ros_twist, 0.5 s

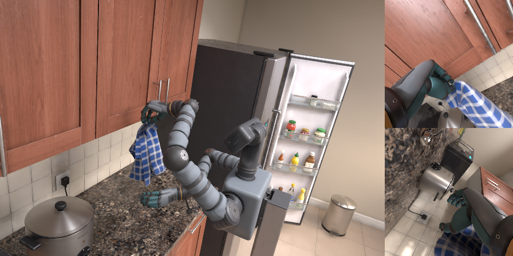R 453 55 1110, 98 4 -17, -4 100 -1, 63, tips 15 8 124, 21 86 125, 4 86 126, -12 86 122, -27 88 109. L 498 42 1472, 53 0 -85, -85 0 -53, 0, tips 16 -34 124, 21 -50 125, 3 -49 126, -13 -48 122, -28 -49 109. Camera -118 1004 1886, 37 -86 -35, -89 -43 14

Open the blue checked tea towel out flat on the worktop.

right_twist: {linear: {x: 0.000, y: -0.001, z: 0.000}, angular: {x: 0.00, y: 0.00, z: 0.00}}
right_gripper: {position: 0.063}
right_thumb: {thumb_x: 0.000, thumb_y: 0.000, thumb_z: 0.000}
right_index: {index_x: 0.000, index_y: 0.000, index_z: 0.000}
right_middle: {middle_x: 0.000, middle_y: 0.000, middle_z: 0.000}
right_ring: {ring_x: 0.000, ring_y: 0.000, ring_z: 0.000}
right_little: {little_x: 0.000, little_y: 0.000, little_z: 0.000}
left_twist: {linear: {x: 0.000, y: 0.000, z: 0.000}, angular: {x: 0.00, y: 0.00, z: 0.00}}
left_gripper: {position: 0.000}
left_thumb: {thumb_x: 0.000, thumb_y: 0.000, thumb_z: 0.000}
left_index: {index_x: 0.000, index_y: 0.000, index_z: 0.000}
left_middle: {middle_x: 0.000, middle_y: 0.000, middle_z: 0.000}
left_ring: {ring_x: 0.000, ring_y: 0.000, ring_z: 0.000}
left_little: {little_x: 0.000, little_y: 0.000, little_z: 0.000}
